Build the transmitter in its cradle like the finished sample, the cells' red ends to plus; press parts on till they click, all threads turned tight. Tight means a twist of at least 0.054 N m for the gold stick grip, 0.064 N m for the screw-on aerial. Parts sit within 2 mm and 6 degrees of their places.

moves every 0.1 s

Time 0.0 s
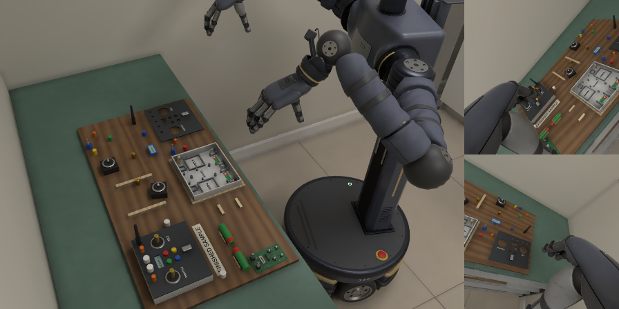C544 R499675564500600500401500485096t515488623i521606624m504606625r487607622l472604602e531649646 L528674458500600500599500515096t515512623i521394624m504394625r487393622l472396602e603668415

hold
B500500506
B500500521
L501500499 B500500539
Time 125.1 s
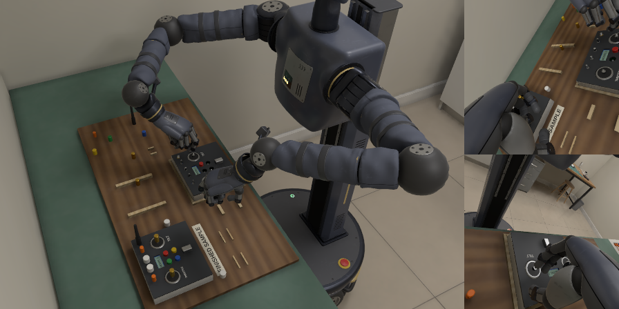C544 R463736503507600500596493471026t515526624i523567625m506567625r490540566l478539560e451683578 L496721435500600500599500483015t517475606i517432608m506456574r490460566l479461560e589652396

R454499540499543501500e509496569
R455499540500542501500e515492566
R455500540500542501500e518492558
R455500539500542501500
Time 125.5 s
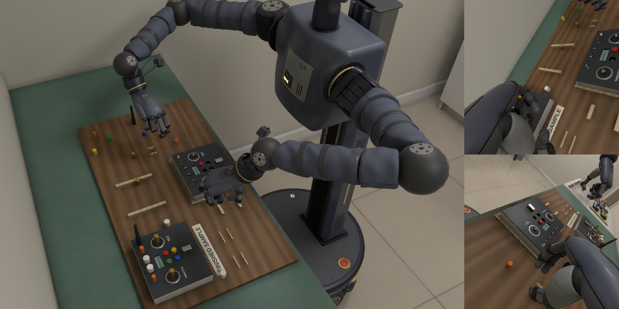C544 R443736520504600496559494419026t515526624i523567625m506567625r490540566l478539560e457681607 L496721435500600500599500483015t517475606i517432608m506456574r490460566l479461560e589651396

R458500536500539501500
R465502531500533501500
R479509519500521501500
R491514508501509501500
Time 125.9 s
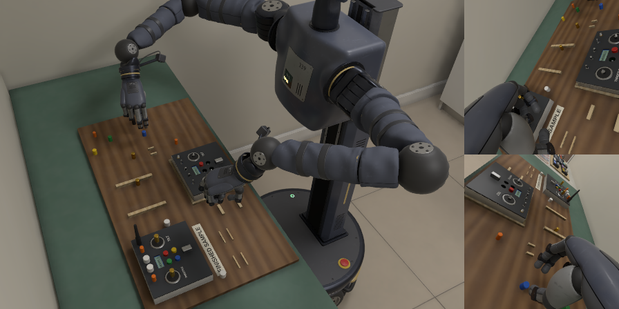C544 R430738531501600495521495402026t515526624i523567625m506567625r490540566l478539560e464680621 L496721436500600500599500483015t517475606i517432608m506456574r490460566l479461560e589651396

R497511502
hold
hold
hold
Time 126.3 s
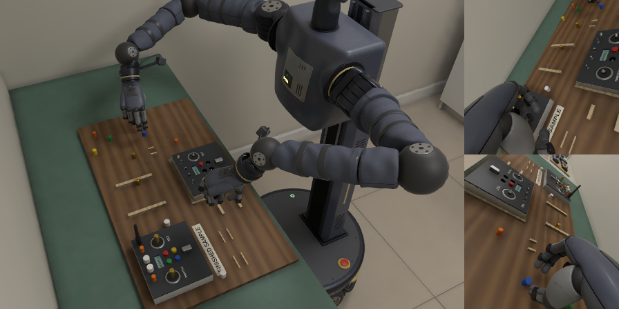C544 R430740532501600495520495402026t515526624i523567625m506567625r490540566l478539560e464681622 L496721435500600500599500483015t517475606i517432608m506456574r490460566l479461560e589651396

hold
R501509499
R501517499
R500519499e498504496
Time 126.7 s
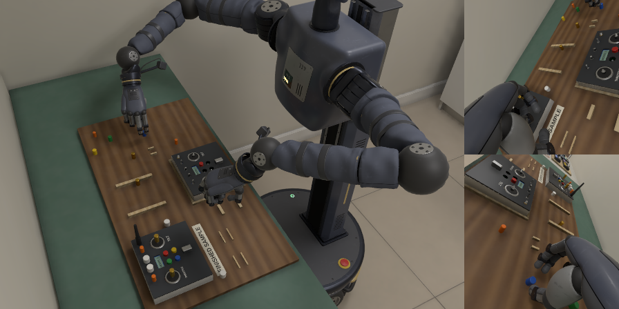C544 R430745531501600496521495402026t515526624i523567625m506567625r490540566l478539560e464682621 L496721435500600500599500483015t517475606i517432608m506456574r490460566l479461560e589651396

R500516500t500505500i500496500m500496500
R500509500t500506500i500495500m500495500
R500503500t500506500
R500500500t500505500i500495500m500495500
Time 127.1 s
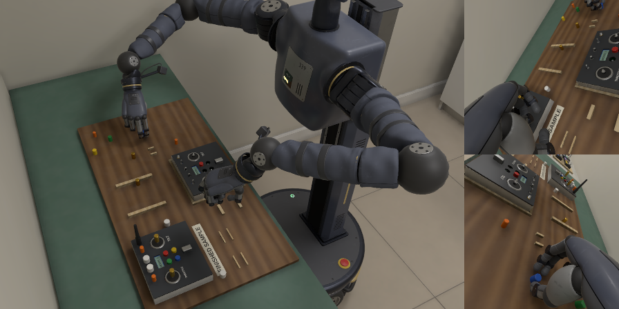C544 R430748531501600495521495402016t515532624i523563625m506562625r490540566l478539560e464683620 L496721435500600500599500483015t517475606i517432608m506456574r490460566l479461560e589651396

Rt500504500i500495500m500495500
Rt500504500i500495500m500495500
Rt500504500i500495500m500495500
Rt500505500i500495500m500495500
